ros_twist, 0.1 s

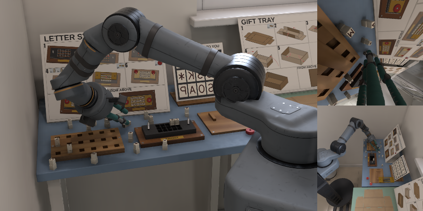R 627 -214 42, -4 -76 -65, 83 -38 40, 28. Base. Camera -56 813 658, 43 -80 -43, -89 -46 -2

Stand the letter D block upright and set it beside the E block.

twist: {linear: {x: 0.003, y: 0.013, z: -0.028}, angular: {x: 0.00, y: 0.00, z: 0.00}}
gripper: {position: 0.028}
cmd_vel: {linear: {x: 0.000, y: 0.000}, angular: {z: 0.00}}
